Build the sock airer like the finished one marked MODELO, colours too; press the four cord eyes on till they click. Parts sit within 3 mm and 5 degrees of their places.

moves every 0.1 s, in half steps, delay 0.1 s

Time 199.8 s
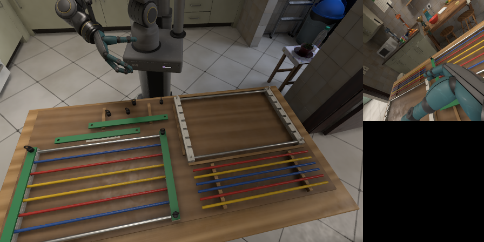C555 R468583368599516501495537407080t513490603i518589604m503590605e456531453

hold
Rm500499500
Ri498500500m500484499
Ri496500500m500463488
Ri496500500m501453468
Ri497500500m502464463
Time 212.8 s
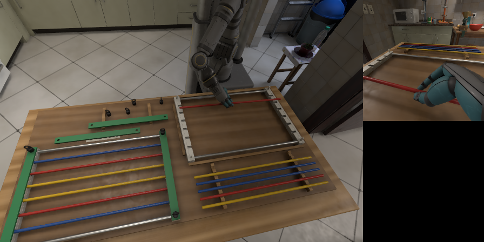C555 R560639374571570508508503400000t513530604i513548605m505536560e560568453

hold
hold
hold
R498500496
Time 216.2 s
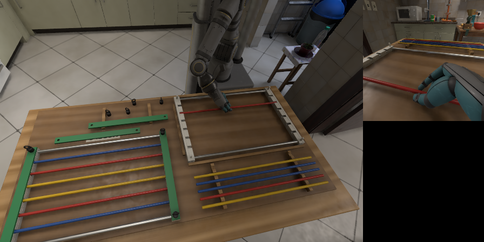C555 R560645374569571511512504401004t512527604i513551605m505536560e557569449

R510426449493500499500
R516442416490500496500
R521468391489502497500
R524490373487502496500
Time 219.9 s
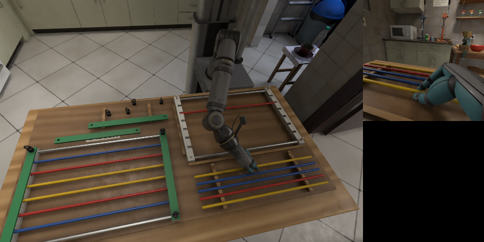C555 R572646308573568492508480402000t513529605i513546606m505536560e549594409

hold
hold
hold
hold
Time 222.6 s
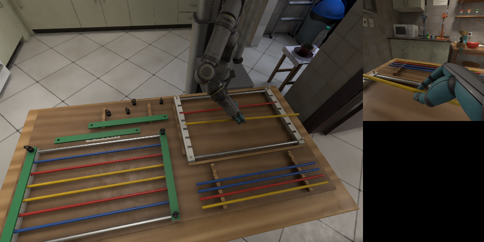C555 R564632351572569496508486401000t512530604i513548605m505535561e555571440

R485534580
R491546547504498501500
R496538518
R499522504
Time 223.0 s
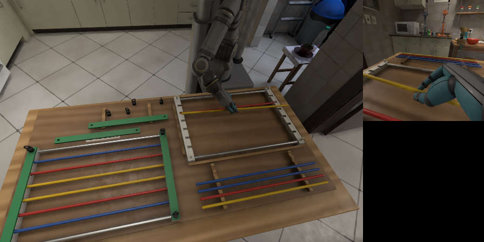C555 R562638364571570498508489401000t512530604i513548605m505535561e558569448

hold
hold
hold
R501502499500498500500
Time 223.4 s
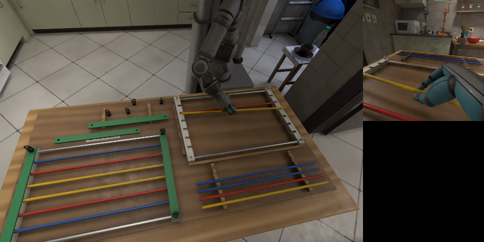C555 R562640365571570499509489401000t512530604i513548605m505535561e557569447

R501506499500496500500
R503510497500492500500
R504514496500488500500
R504514496500488500500
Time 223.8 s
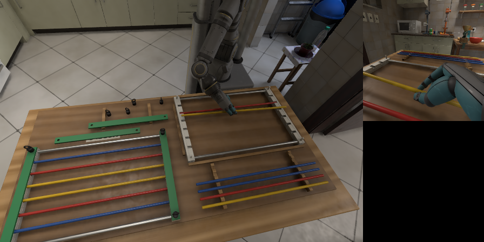C555 R562641365571570501512489401000t512530604i513548605m505535561e557569446

R503512497500490500500
R501512499
R501514499
R499514499
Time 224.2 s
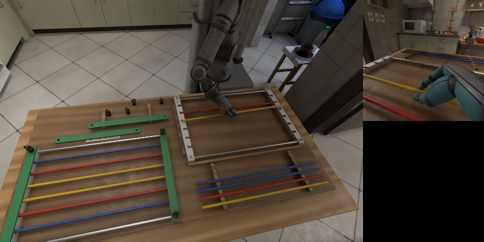C555 R563643364571570505517489402000t512530604i513548605m505535561e555570443

R496510499
R493506499
R493504499
R496508499500500503500
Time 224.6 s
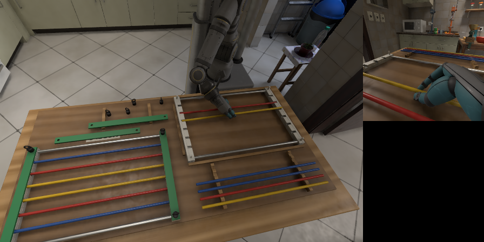C555 R562645364571570505517489402000t512530604i513548605m505535561e554571442

R499510499
R501508499500500503500
hold
hold
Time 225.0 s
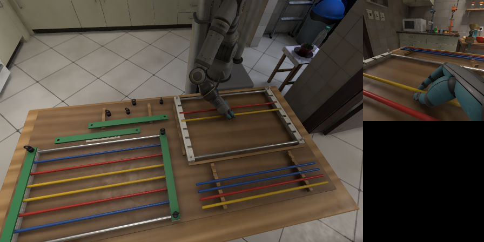C555 R562646364570571505517489402000t512530604i513548605m505535561e554571441

hold
R500502500t500502500m500499500
Rt500501500i500499500
Rt500499500i500501500m500501500
Ri500502500m500501500
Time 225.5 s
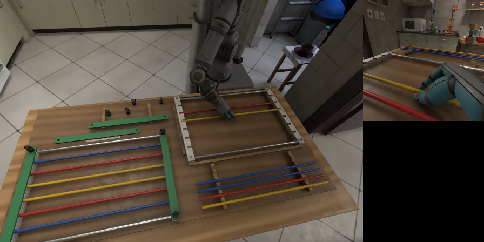C555 R562647364570571504517489402000t512530605i513548605m505534561e554571441

R499498499t500498500i500502500
R499494499t500497500i499503500
R499476499
R501456496m500501501
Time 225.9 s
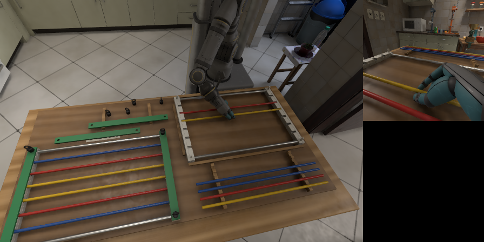C555 R562646364570571505517489402002t512528605i513550605m505535561e554571441

R505434480499502499500i500502500
R510426457
R515442426496504499500m500501501
R520466398494504497500
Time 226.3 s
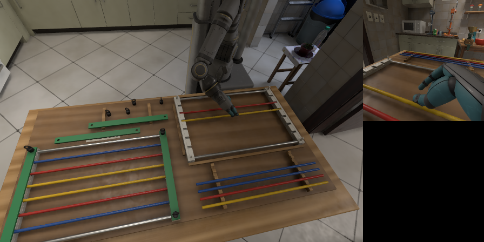C555 R563637361570571504516489402005t512527605i513552605m505536562e556570444

R522488381494504497500
R525496375494504497500
R525500372494506497500
R525500372493506496500
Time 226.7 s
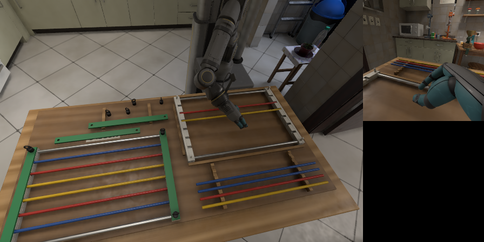C555 R566633343571570501515486402005t512526605i513552605m505537562e553574434

R526502373493506496500
R526504373494506497500
R524508376494508497500
R523516386494506497500
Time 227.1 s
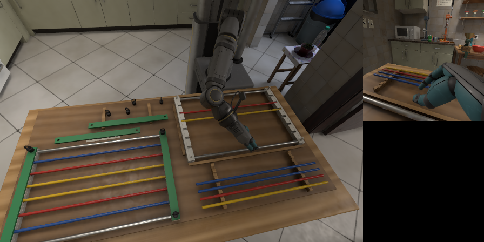C555 R570633321572569497512483402005t512526605i513552605m505537562e551583419

R516532416494506497500
R510546449
R504538476
R501522490497502500500
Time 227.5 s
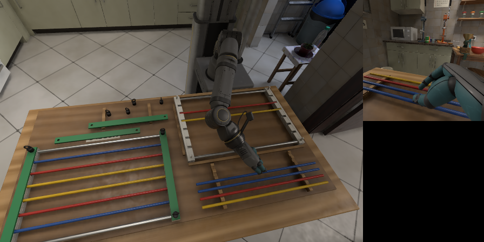C555 R573637305573568493509480402005t512526605i513552605m505537562e551595408

hold
hold
hold
R497512500
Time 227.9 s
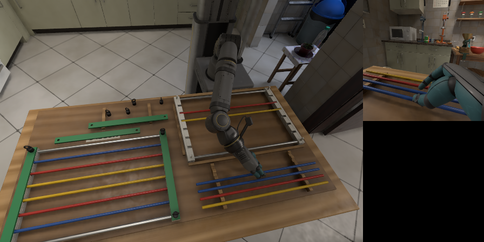C555 R574640303573568492508479403005t512526605i513552605m505537562e550597407

R497526500
R499532499
R500530500
hold
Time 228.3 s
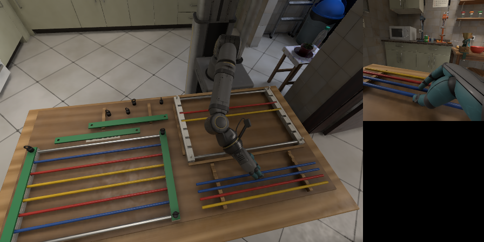C555 R573643303573568492508479403005t512526605i513552605m505537562e550598406

R500508500
hold
R500500500
hold
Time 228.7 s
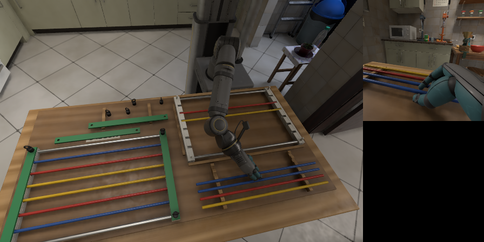C555 R573646303573568492508479403005t512526605i513552605m505537562e549598406

Rt501503500i500498500
Rt500506500i500496500
hold
Rt500505500i500496500
Ri500498500
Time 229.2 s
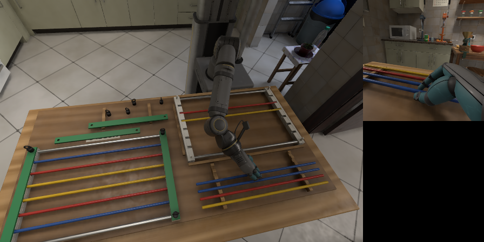C555 R573646303573568492508479403000t512531605i513550605m505537562e549598406

Rt500503499i500498499m500500499
Rm500500498
Rt501504499i501496499m500500497
hold
hold
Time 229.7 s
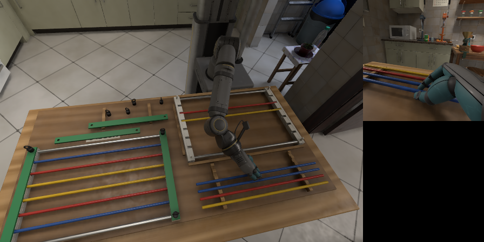C555 R573646303573568492508479403000t512532605i513549605m506537561e549598406

hold
hold
Rt500503499i500497499m500499500
hold
hold
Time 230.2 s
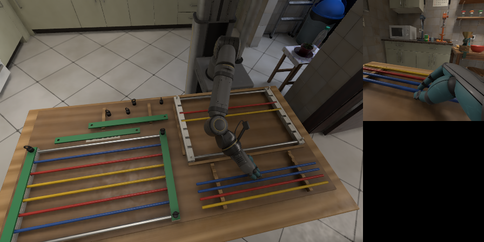C555 R573646303573568492508479403000t513532605i513549606m506536560e549598406

Rm500499500
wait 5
R500484500
R500466503
R497442511503500500500
R495432526
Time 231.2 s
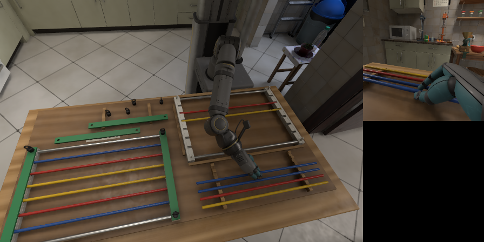C555 R573644303573568492508479403000t513532605i513549605m506535560e550598406

R487442554506500500500
R482462583507500501500
R480480602509500503500
R479492609509500503500
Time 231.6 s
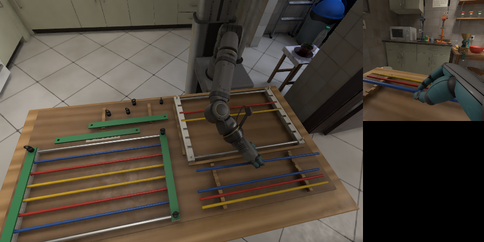C555 R572634311573568493508482402000t513532605i513549605m506535560e550588413

R479504609510500501500
R479514601510498501500
R484528575509498503500
R490538546
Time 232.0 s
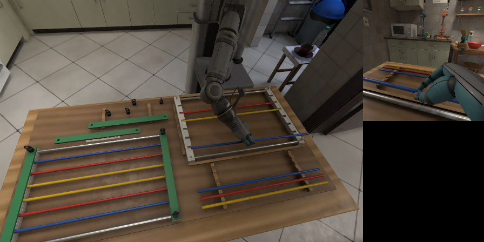C555 R568634330572569496508487401000t513532605i513549605m506535560e552578426

R495532520
hold
hold
hold
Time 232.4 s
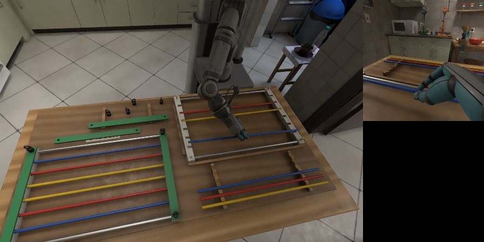C555 R567639336571570498508489401000t513532605i513549605m506535560e552576429

hold
R501506499501498499500
R501512499501498496500
R503516497501496493500
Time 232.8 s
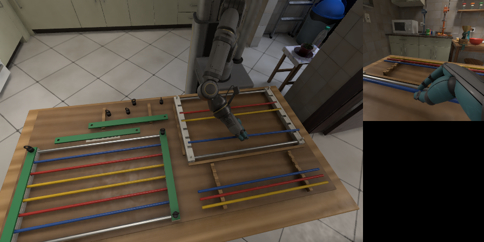C555 R567639336571570499509489401000t513532605i513549605m506535560e551577428

R503516500501498493500
R503518500
R500518500
R499514499501500499500
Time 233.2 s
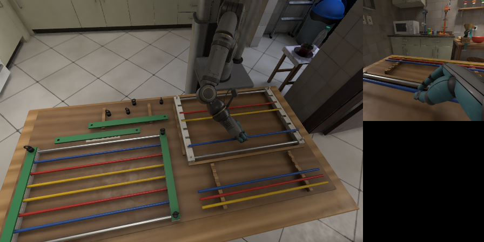C555 R568642336574567500510490401000t513532605i513549605m506535560e550578426

R496510499
R494506497
R493504499
R496506499500500503500
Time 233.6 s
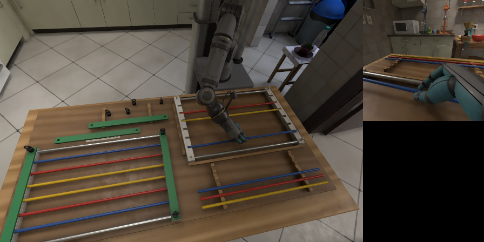C555 R567644336574567501510490401000t513532605i513549605m506535560e549579425

R500510500499500504500
hold
hold
hold
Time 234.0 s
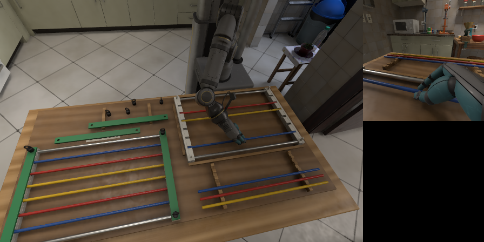C555 R567646336573568500510490401000t513532605i513549605m506535560e549579425

hold
R499502499t500502500i500499500
Rt499500500i500499500
Rt500499500i500501500
R500500500t500498500i500502500
Rt500498500i500503500
R500494500t500497500i499503500
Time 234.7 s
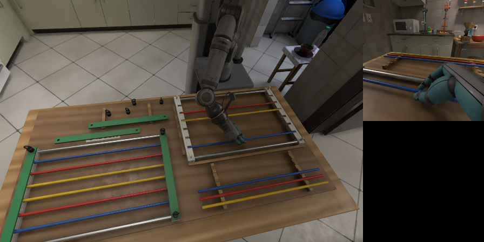C555 R567646335573568500510490401000t512530605i513550606m506535560e549579425

R500478500t500495500m500500501
R501458496t501497500i500501500
R504440479496500499500m500501501
R509436456492500500500m500501501
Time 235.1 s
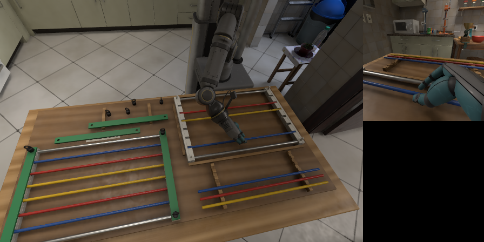C555 R567643335573568500510490401005t512526605i513553606m506535560e550578426

R515450426487500499500t500500499m500501501
R521474402484502499500m500501501
R524490388483502498500
R525498383482504499500
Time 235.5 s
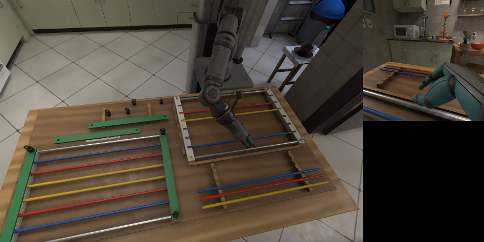C555 R569634325573568496510484402006t513526605i513553606m506536561e550581422

R525504383482502499500
R524512393482504499500
R516528419
R510538449490504499500
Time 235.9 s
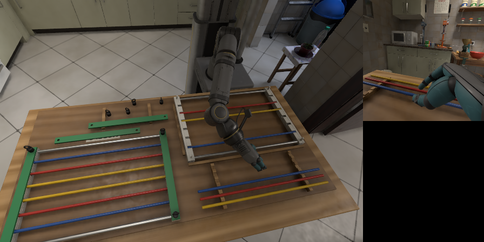C555 R573635305573567489509474404006t513526604i513553606m506537562e549594409

R505532474
R503518491
hold
hold
